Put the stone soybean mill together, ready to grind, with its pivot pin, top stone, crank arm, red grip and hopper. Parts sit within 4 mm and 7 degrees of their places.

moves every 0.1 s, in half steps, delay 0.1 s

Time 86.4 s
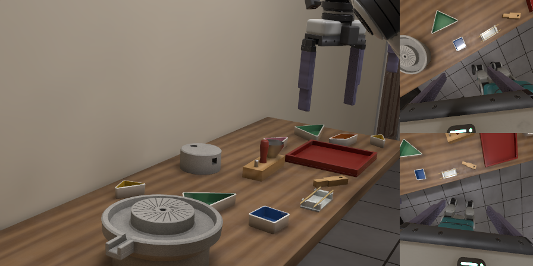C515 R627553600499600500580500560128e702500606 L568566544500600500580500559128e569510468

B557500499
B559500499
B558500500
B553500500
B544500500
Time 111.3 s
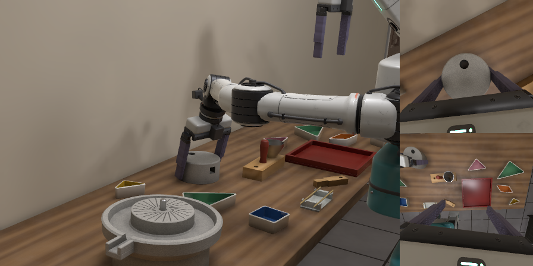C515 R598557678499600500566500575128e668518683 L505639637485596522576497565121e531568549

L502500500500500500490
L502500500502500498490
L502500500502500498500
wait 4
L500482496
L498464486502498498500
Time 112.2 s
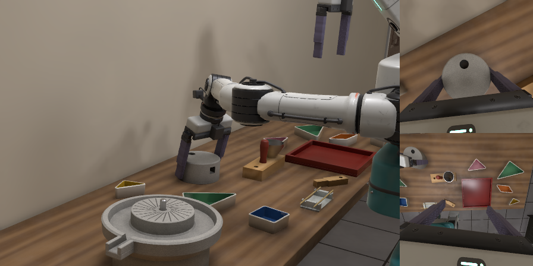C515 R598557678499600500566500575128e668518683 L505639637484596522576498565120e531568549

L491444460502492498500
L486424435502486500500
L485410411502474500500
L484412397500462500500
L480420389500452500500
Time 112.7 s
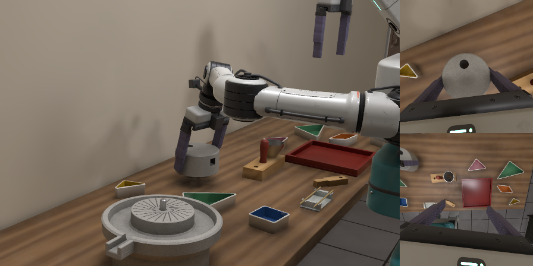C515 R598557678500600500566500575128e668518683 L503627623483597520568497573120e526561536

L480430387500446500500
L480432385500442500500
L482436383498440500500
L482440381498440500500
L482446381498442502500
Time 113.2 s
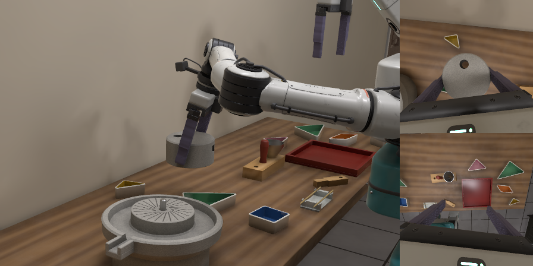C515 R598557678500600500566500575128e668518683 L498612592477597507523498597120e524553513

L482450379498442502500
L484452377500440500500
L484458375500440500500
L484462375498440502500
L484468375498440502500
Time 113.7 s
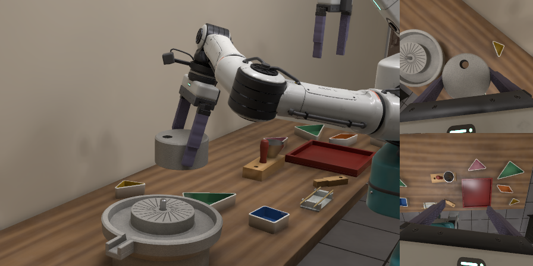C515 R598557678500600500566500575128e668518683 L493602558478597493467500594120e528551492

L484474375498442500500
L486482373498444500500e532506435
L488490378498446500500e534506439
L490498388498458500500e534510445
L489506402498472502500e532514453
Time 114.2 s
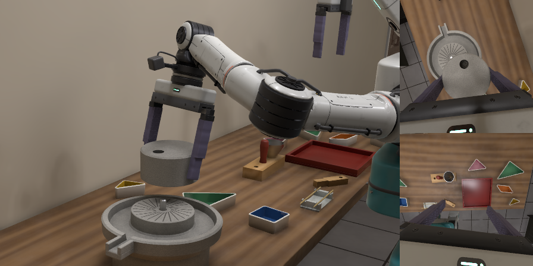C515 R598557678500600500566500575128e668518683 L489600523486597481422501563120e536553474

L494512430498484502500e527512463
L497512460
L498502486
hold
hold
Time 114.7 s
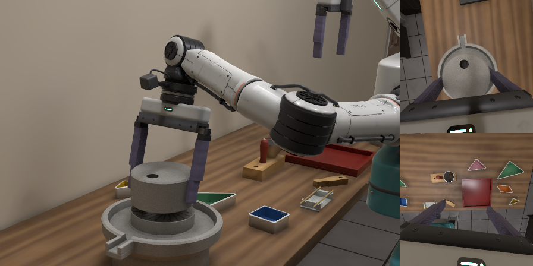C515 R598557678500600500566500575128e668518683 L487605506489597478414501551120e542556465

hold
hold
L504486504498500504500
L506486504496498508500
L504490504
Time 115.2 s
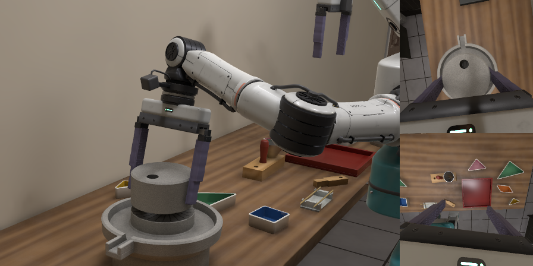C515 R598557678500600500566500575128e668518683 L487605506487597477414501551120e542556465

L504496504
L504500502
L504498502
L502496502
L502498502
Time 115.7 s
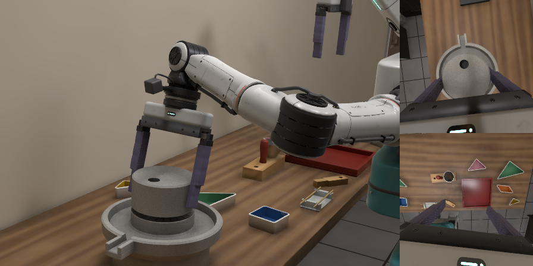C515 R598557678500600500566500575128e668518683 L487607506486596477414500550120e543557464

L502498502
L502498502
L502496502
L504496500
hold
hold
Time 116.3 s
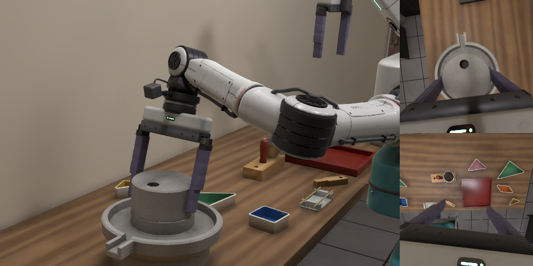C515 R598557678500600500566500575128e668518683 L487610506486596477414500551120e543557464

L502504500500500500510
L502502500
hold
hold
R500500500
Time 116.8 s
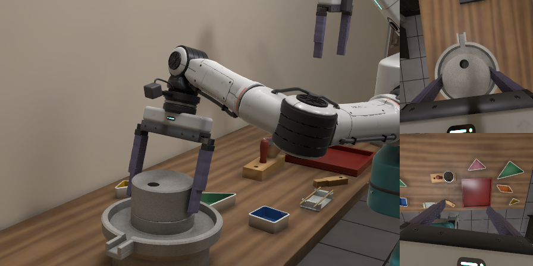C515 R598557678499600500566500575128e668518683 L487610506486596477414500551128e543557464

hold
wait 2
L500474500
L500446500
L502430502
L506430504
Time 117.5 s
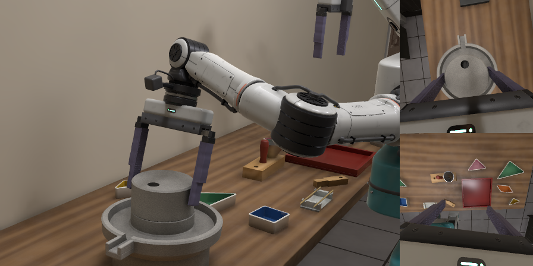C515 R598557678499600500566500575128e668518683 L487604506486596477414500551128e542556465

L519444521498498500500e489474518
L537460541498494500460e493464516
L556472564500486500460e491454524
L571480581500478500460e487450536
L579488587500468500460e482448547
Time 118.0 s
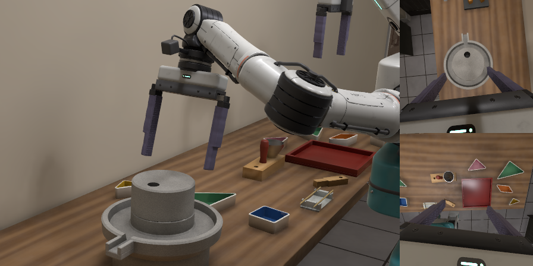C515 R598557678499600500566500575128e668518683 L495590515487596476411500546116e540547469

L581492587500458500461e480452555
L583496589502450498500e478460563
L583500591502444498500e480466569
L583502591502442498500e481470571
L585504593502442498500e485472572
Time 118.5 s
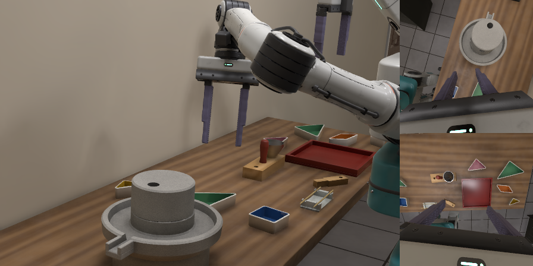C515 R598557678500600500566500575128e668518683 L518588539497596472400499506055e535535486

L585508593502442500500e489474574
L583510593502442500500e493476572
L583512595502442498500e497478572
L583514595504440498500e502480570
L583516595504440498500e506482568
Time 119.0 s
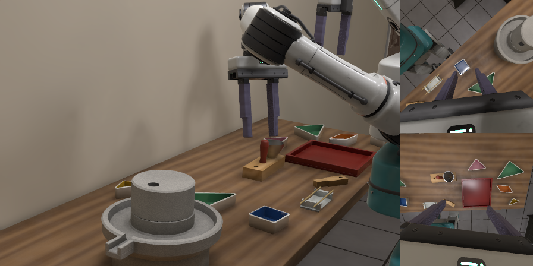C515 R598557678499600500566500575128e668518683 L541590564512596474412498453055e532527507

L583516595502442498500
L581520595502442500500
L581524597504442500500
L581526597504442498500
L579528595504442498500
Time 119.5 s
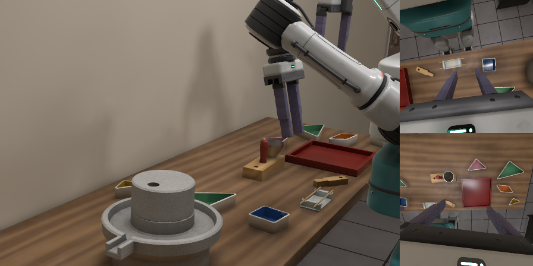C515 R598557678500600500566500575128e668518683 L563595590522596485450498413055e536522527

L577534595504442498500e530486567
L577538595504442500500
L575542593504440500500
L573548591504442498500
L569558586504446498500
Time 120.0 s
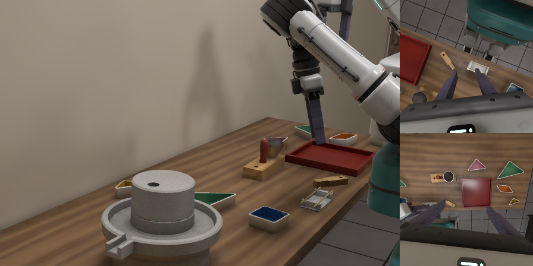C515 R598557678499600500566500575128e668518683 L585604615526597500504498400055e545519546

L563568582504452500500
L552580568504462500500
L540586553504474498500e530540563
L527574535504486498500e506550544
L513552516e491544524
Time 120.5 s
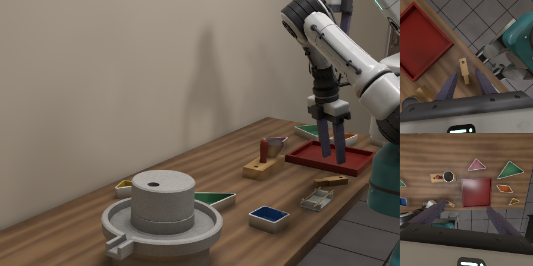C515 R598557678499600500566500575128e668518683 L600624634524597510543499410055e557524566

L504526506e492524510
L502508502
hold
L500500502500500500500
hold
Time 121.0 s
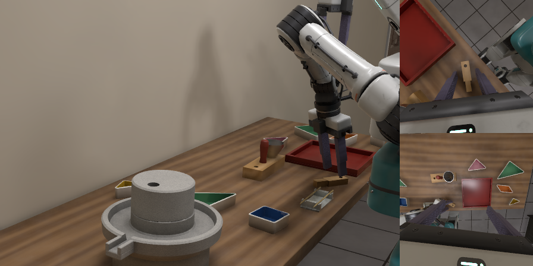C515 R598557678499600500566500575128e668518683 L602632636524596512545500410055e556529570

hold
L502518500e492518504
L502534500e486534508
L500538500
L500534500
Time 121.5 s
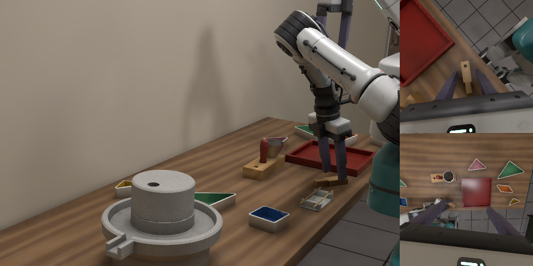C515 R598557678499600500566500575128e668518683 L602635636524596512544500410055e555533571

L500520500
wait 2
L500500500500500500460
L500500500500500500460
L500500500500500500460
hold
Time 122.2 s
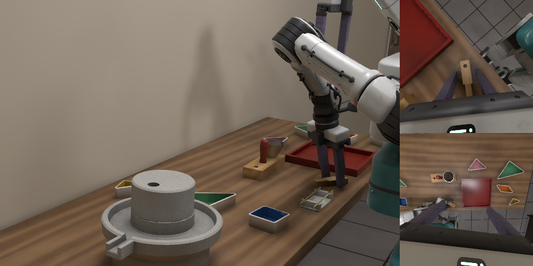C515 R598557678499600500566500575128e668518683 L602640636524596512545500410055e555536572

L500500498500500500460
L500500500500500500468
L500500500
hold
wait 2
L492478496
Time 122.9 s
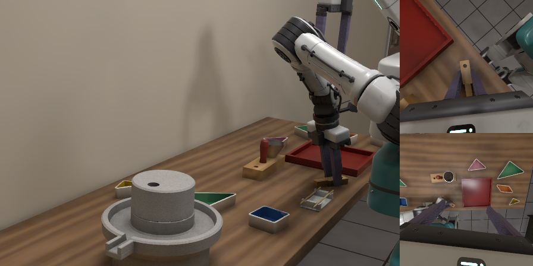C515 R598557678499600500566500575128e668518683 L602640636524596512545500410027e555536572

L482456487500498500500
L459444469500496500500
L436438452500496500500
L422434439500492498500
L416438431498488500500
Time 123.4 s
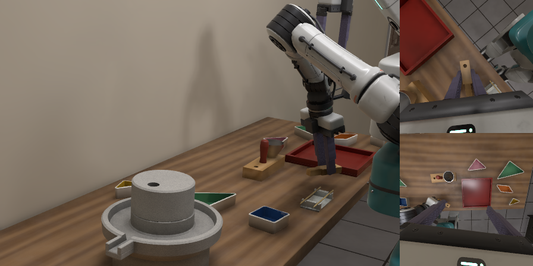C515 R598557678499600500566501575128e668518683 L593628630524596513547501412027e548528561

L415442427498486500500
L415446425498484500500
L413452423498484500500
L413456421498484500500
L413458419498484500500
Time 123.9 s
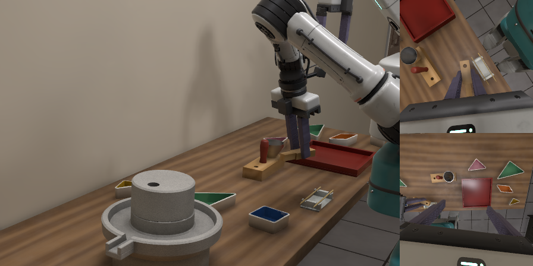C515 R598557678499600500566501575128e668518683 L569612610522596517559501419027e538519531

L413462415496482502500
L413468413496482502500
L413472411498484500500
L411478409498484500500
L413482409498482502500e505546406
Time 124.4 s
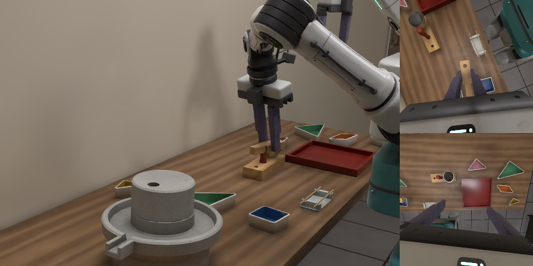C515 R598557678499600500566501575128e668518683 L546602586519596520571500430027e537521499

L415486405498482502500e507554410
L415492403498484500500e511558420
L415498401498484500500e514554430
L417506399496484500500
L423512401498486502500e518550449
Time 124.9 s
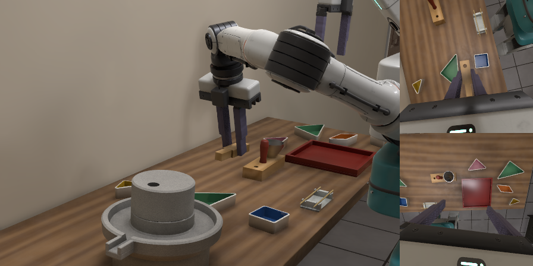C515 R598557678499600500566501575128e668518683 L523599560516596523581500442027e540535475

L429520405498490502500e518552455
L445522424e513536470
L464518449496498500500e509516484
L481510473
L494504492
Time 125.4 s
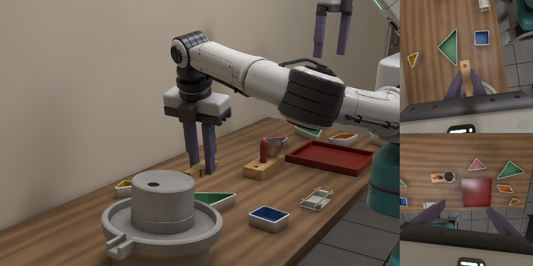C515 R598557678499600500566500575128e668518683 L507603538514596523586500448027e545546465

hold
hold
L498500500
L498500498502498500500
L496502496
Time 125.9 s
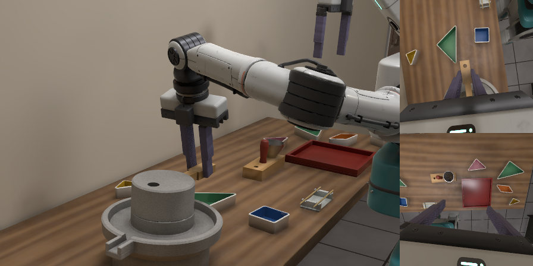C515 R598557678499600500566500575128e668518683 L506604537514596523586500449027e545546465

L494502496
L494502494
L496500494
L496500492
L494500490
